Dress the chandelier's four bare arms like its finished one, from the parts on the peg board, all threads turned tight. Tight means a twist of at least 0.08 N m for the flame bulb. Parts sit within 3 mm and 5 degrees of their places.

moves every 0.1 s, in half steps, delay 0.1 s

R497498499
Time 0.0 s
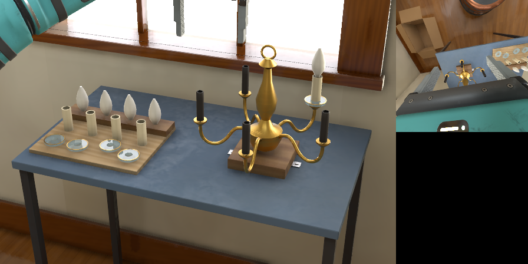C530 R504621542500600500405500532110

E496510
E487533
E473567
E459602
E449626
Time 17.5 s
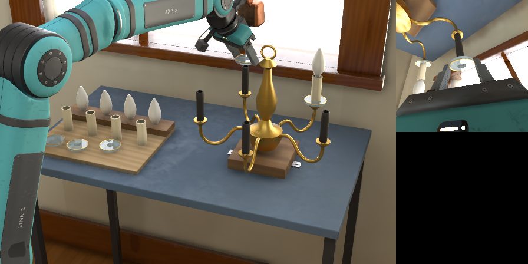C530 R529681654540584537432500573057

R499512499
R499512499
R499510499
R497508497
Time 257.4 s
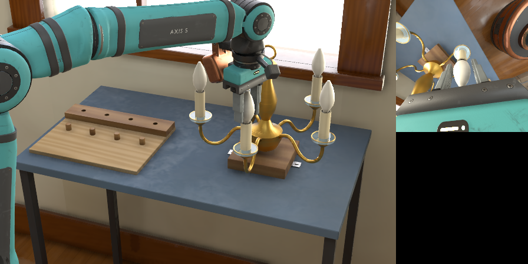C530 R524682575500600501432500427044

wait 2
R497498500
R499498499500508500500
R499498499500542500500
R499498499500582500500
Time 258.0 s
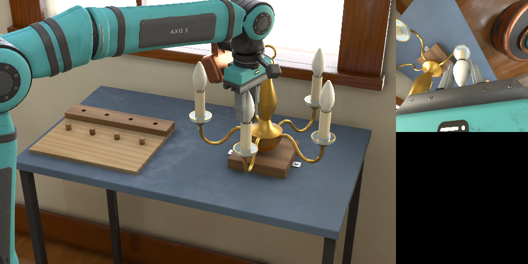C530 R524682575500600500433500426034

R499498499500616500500
R498498499500632500500
R498498499500636500500
R498498499500638500500
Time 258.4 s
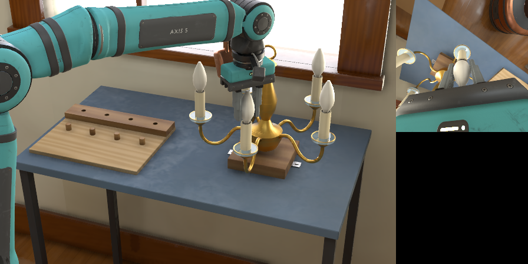C530 R524682575500600500405500468034

R496498499500638500500
R496498500500638500500
R498498498502638500500
R497498499503638501500
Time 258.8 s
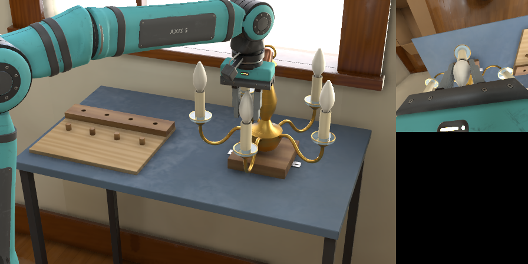C530 R524682575500600500405500531034

R497498499503638501500
R497498500501638501500
R496498499502638501500
R496498498502638501500
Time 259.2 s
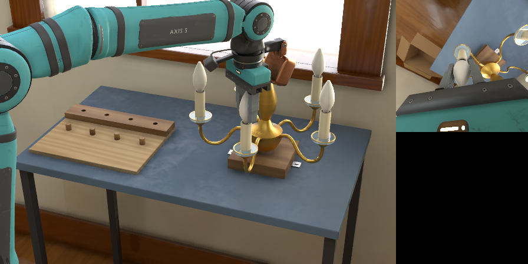C530 R524682575501600500459500591034

R496498499502632500500
R496498500502624500500
R496498501502616500500
R496498501502608499500
